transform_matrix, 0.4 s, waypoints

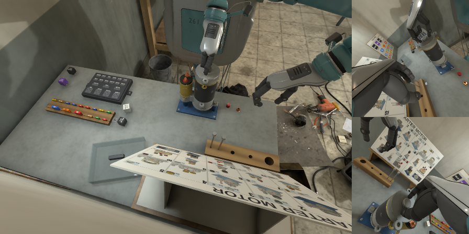R 389 59 253, 1 0 -100, 99 -12 1, 19, tips 15 23 124, 15 70 125, 6 43 67. L 495 249 262, 0 0 -100, -24 97 0, 36, tips 15 -21 124, 24 -72 125, 6 -72 125. Base. Camera 847 83 668, -49 -16 -85, -26 97 -4
right matrix: 0.122 0.993 0.007 0.389 0.993 -0.122 -0.001 0.059 0.000 0.007 -1.000 0.253; gripper: 0.019; thumb: 0.015 0.023 0.124; index: 0.015 0.070 0.125; middle: 0.006 0.043 0.067
left matrix: -0.971 -0.239 0.003 0.495 -0.239 0.971 0.004 0.249 -0.003 0.003 -1.000 0.262; gripper: 0.036; thumb: 0.015 -0.021 0.124; index: 0.024 -0.072 0.125; middle: 0.006 -0.072 0.125
base: 0.000 0.000 0.000

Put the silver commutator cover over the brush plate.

right matrix: 0.122 0.993 0.007 0.389 0.993 -0.122 -0.002 0.059 -0.001 0.007 -1.000 0.261; gripper: 0.010; thumb: 0.016 0.033 0.122; index: 0.017 0.062 0.123; middle: 0.007 0.044 0.072
left matrix: -0.971 -0.239 0.002 0.495 -0.239 0.971 0.004 0.249 -0.003 0.003 -1.000 0.262; thumb: 0.016 -0.021 0.124; index: 0.023 -0.072 0.125
